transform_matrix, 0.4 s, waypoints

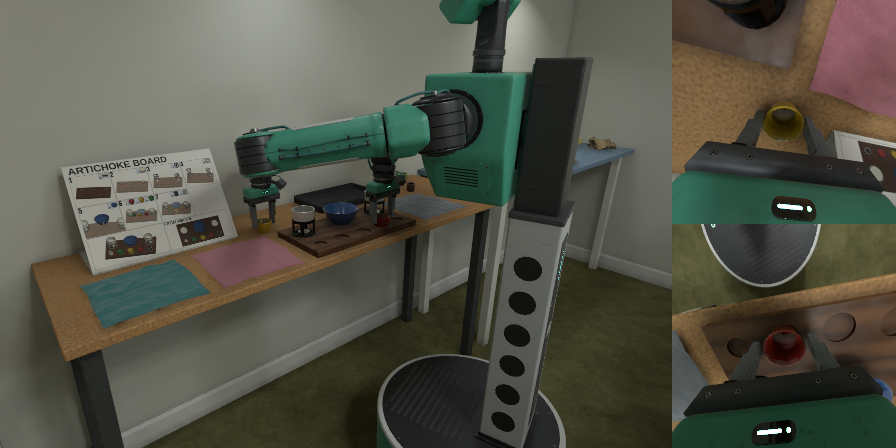R 358 -51 49, 0 0 -100, 28 96 -1, 68. L 678 173 35, 0 -1 -100, 23 97 -1, 57. Base. Camera -270 1142 523, 53 -77 -35, -83 -56 -1
right matrix: -0.960 0.280 -0.005 0.358 0.280 0.960 -0.004 -0.051 0.003 -0.006 -1.000 0.049; gripper: 0.068
left matrix: -0.973 0.232 0.001 0.678 0.232 0.973 -0.006 0.173 -0.003 -0.006 -1.000 0.035; gripper: 0.057
base: 0.000 0.000 0.000

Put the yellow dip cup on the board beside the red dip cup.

right matrix: -0.960 0.281 -0.004 0.358 0.281 0.960 -0.005 -0.051 0.003 -0.006 -1.000 0.078
left matrix: -0.973 0.232 0.000 0.678 0.232 0.973 -0.007 0.173 -0.002 -0.007 -1.000 0.035; gripper: 0.054
